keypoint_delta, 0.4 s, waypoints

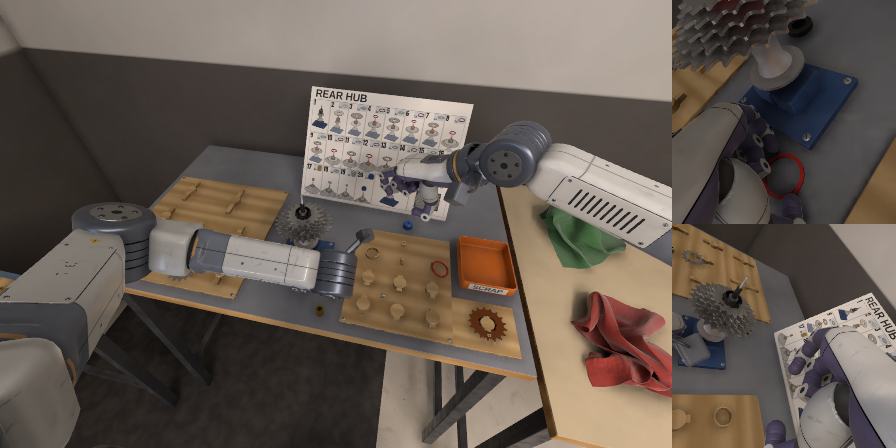R 124 398 445, -15 98 14, -72 -21 66, 30, tips 16 16 107, 16 78 108, 6 43 74, -10 40 66, -22 39 60. L -38 605 404, 16 98 14, 73 -3 -68, 28, tips 16 -17 106, 16 -76 108, 6 -44 74, -10 -40 66, -21 -39 60. Base. Head 13 45. Camera 596, 0 71 70, 100 0 0

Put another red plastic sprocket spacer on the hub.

R500500500503501497496499503t500500500i500500500m500501499r500500500l501500499 L500502500496500504503499498t500498500i500502499m500500500r500500500l500500500 B500500500
